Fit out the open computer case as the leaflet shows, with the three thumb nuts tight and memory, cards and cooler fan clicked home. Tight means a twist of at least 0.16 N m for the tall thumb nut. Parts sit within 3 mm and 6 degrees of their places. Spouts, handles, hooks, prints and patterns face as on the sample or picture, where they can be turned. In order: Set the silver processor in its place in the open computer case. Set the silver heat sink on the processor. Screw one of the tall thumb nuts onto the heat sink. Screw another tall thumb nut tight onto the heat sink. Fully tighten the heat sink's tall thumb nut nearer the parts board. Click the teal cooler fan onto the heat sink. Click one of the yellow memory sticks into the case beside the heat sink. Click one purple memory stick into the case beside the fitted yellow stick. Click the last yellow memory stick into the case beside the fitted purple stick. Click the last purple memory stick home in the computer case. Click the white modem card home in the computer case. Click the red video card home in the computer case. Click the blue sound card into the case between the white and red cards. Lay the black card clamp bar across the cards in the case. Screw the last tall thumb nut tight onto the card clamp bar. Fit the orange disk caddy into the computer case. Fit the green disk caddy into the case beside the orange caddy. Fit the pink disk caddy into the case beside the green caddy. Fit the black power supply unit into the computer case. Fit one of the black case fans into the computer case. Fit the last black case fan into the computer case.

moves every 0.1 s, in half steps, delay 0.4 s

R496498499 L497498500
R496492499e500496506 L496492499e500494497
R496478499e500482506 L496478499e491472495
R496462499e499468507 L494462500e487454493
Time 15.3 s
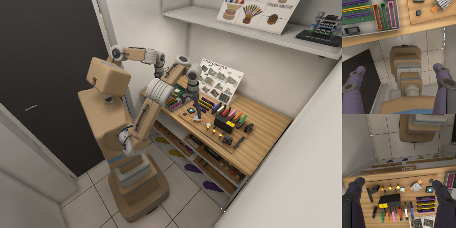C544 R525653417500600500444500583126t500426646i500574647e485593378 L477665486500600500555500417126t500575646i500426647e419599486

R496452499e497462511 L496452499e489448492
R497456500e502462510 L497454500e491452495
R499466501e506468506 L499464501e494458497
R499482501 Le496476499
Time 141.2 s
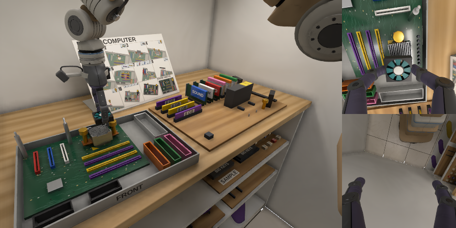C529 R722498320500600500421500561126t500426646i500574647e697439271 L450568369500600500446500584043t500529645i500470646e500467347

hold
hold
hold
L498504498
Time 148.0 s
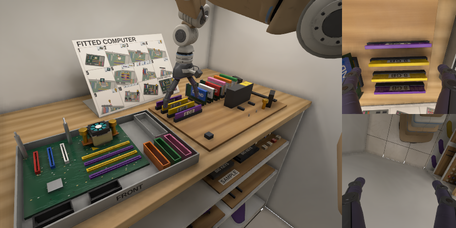C529 R723498320500600500421500561126t500426646i500574647e697439270 L513576418500600500422500437126t500581642i500419643e508480370

L501522496
L501512496
hold
hold
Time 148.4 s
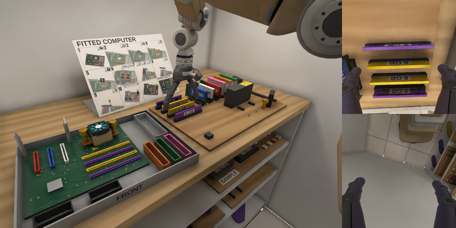C529 R723498320500600500421500561126t500426646i500574647e697439270 L514580418500600500422500437126t500581642i500419643e508482371

L499496496
Lt500494504i500506503
hold
Lt500494503i500506503
Li500505502
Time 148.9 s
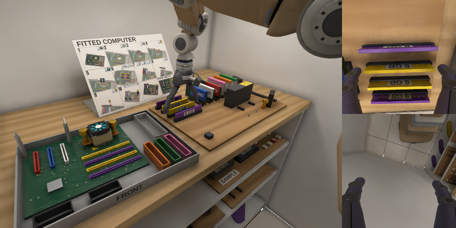C529 R723498320500600500421500561126t500426646i500574647e697439270 L514582418500600500422500437126t500581642i500419643e507483371

Lt500498501i500505501
Lt500498501i500499500
Lt500487504i500522506
Lt500470506i500548506
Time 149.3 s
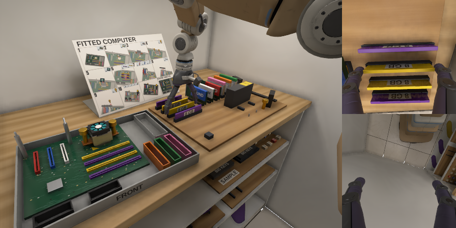C529 R723498320500600500421500561126t500426646i500574647e697439270 L514582418500600500422500437126t500575646i500426646e507483371

L501494496t500456505i500570499
L501480496t500457504
L497464493t500453503i500571496
L481450475500502500500
L459444454
L441454434500502500500e488440444
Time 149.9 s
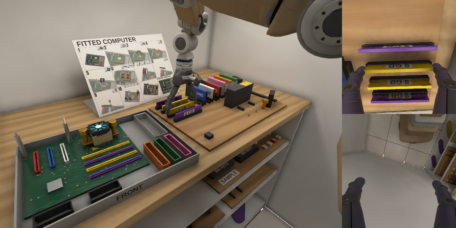C529 R723498320500600500421500561126t500426646i500574647e697439270 L514581418500600500422500437126t500572647i500428647e507482371

L429472421500502500500e485450439
L422484415500504500500
L422488415
L422490415498502500500
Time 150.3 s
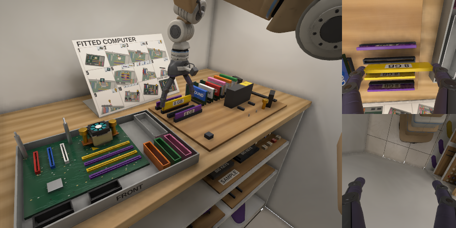C529 R723498320500600500421500561126t500426646i500574647e697439270 L506571410500600500421500438126t500571647i500428647e505471362

L423490413498502500500
L424490416500504502500
L424492416
L424502416500502500500
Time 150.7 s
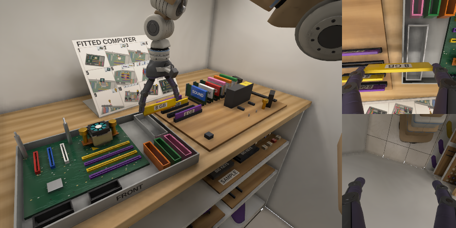C529 R723498320500600500421500561126t500426646i500574647e698439270 L489569392500600500420500440126t500571647i500428647e502464348

L424516418500502500500
L426526420500502502500
L432532426498502502500
L453532445498502502500
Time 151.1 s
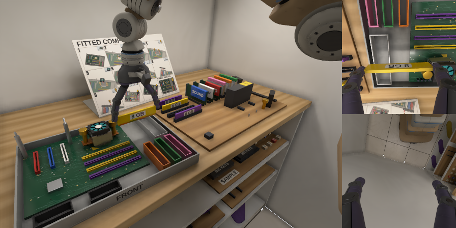C529 R723498320500600500421500561126t500426646i500574647e698439271 L473568374500600501419501442126t500571647i500428647e500462337

L472528467500502502500
L487516485
hold
hold
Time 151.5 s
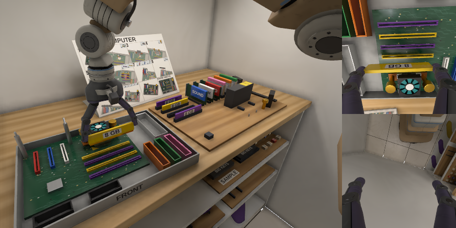C529 R723498320500600500421500561126t500426646i500574647e698439271 L459576359501600500418501443126t500571647i500428647e496468333

hold
L501502496502500502500
L501510494
L501514494
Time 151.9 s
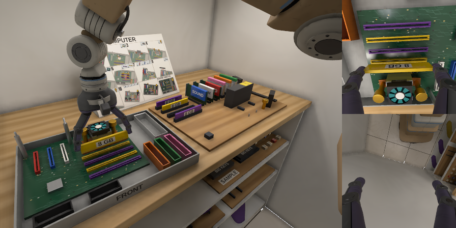C529 R723498320500600500421500561126t500426646i500574647e698439271 L457578358500600500417500444126t500571647i500428647e495470333

L502514498502500500500
L500512498
L500512498
L500516498
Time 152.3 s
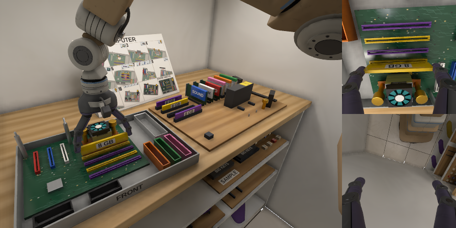C529 R723498320500600500421500561126t500426646i500574647e698439271 L457580357499600501417500444126t500571647i500428647e494471332

L500520498
L500526498
L500528498
L500528498
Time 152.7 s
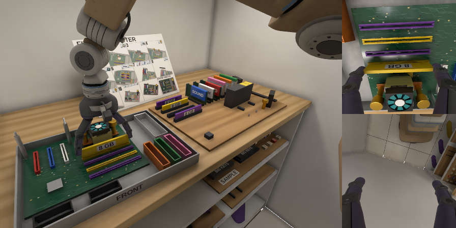C529 R723498319500600500421500561126t500426646i500574647e697439271 L457582357498600501418499443126t500571647i500428646e494473332

hold
hold
hold
L502514500
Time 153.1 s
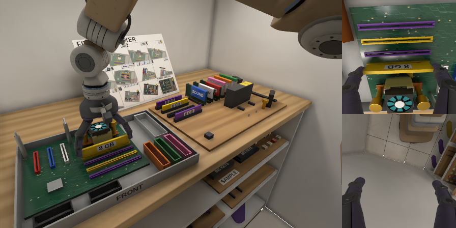C529 R724498319500600500421500561126t500426646i500574647e697439271 L457583357498600502418499443126t500570647i500427646e493474332

L502506500
L502498500
L502490500
hold
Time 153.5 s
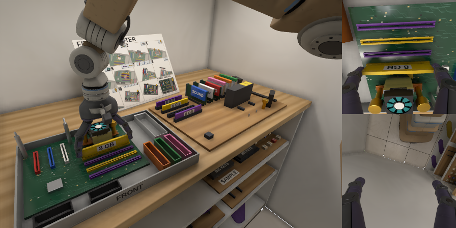C529 R723498319500600500421500561126t500426646i500574647e697439271 L457583357498600502418500443126t500570647i500427645e493474332

L502492498
hold
hold
Lt500466505i500555504
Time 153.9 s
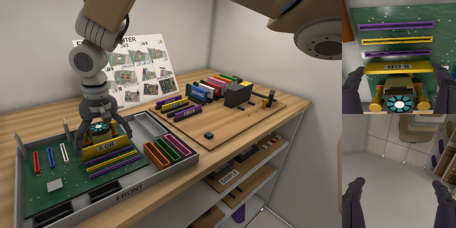C529 R722498320500600500421500561126t500426646i500574647e697439271 L457582357499600501417500444126t500570647i500427646e494473332

Lt500489503i500518505
Lt500501500i500499500
Lt500502500i500497500
Lt500504499i500495498
Lt500507497i500494497
Li500497498
Lt500503498
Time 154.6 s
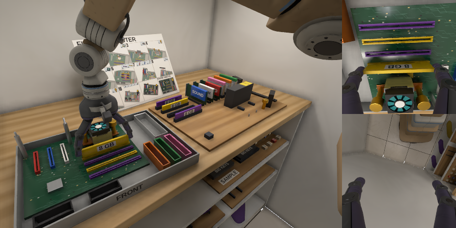C529 R723498320500600500421500561126t500426646i500574647e698439271 L457582357499600501417500444126t500574646i500425646e494472332

hold
Lt500499500
L500494498
L500484498
